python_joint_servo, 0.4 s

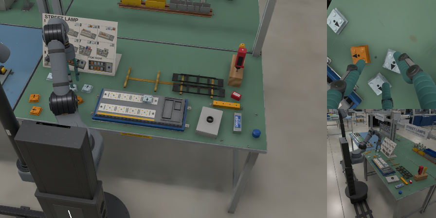R joints -31 12 37 90 -25 82 3, 502 178 74, -26 -12 -96, 10 98 -15, 64. Torso joints 688. Base. Camera -782 -449 1453, 65 6 -76, 14 -99 3
arm.servo_j([-0.547, 0.217, 0.652, 1.579, -0.440, 1.424, 0.054])
arm.gripper.move(0.064)
torso.move(0.688)
base.move(0.000, 0.000, 0.000)

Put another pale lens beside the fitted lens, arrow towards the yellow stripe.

arm.servo_j([-0.558, 0.228, 0.696, 1.610, -0.400, 1.321, 0.083])
